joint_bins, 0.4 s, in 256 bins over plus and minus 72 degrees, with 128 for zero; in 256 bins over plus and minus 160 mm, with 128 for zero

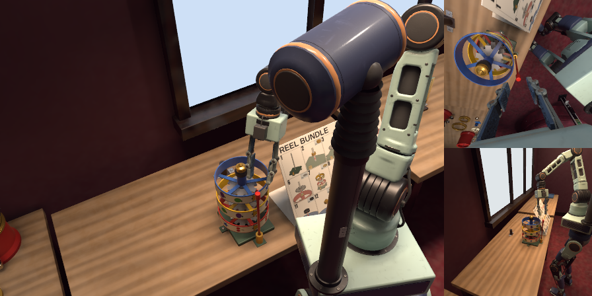R joints 46 29 93 129 -15 56 -89, 243 230 310, -24 16 -96, -56 -83 0, 46. Torso joints 428. Base. Camera -551 376 1166, 73 -4 -68, -13 -99 -7

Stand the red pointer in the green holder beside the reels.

141 128 144 119 131 144 127 84 128 128 128 128
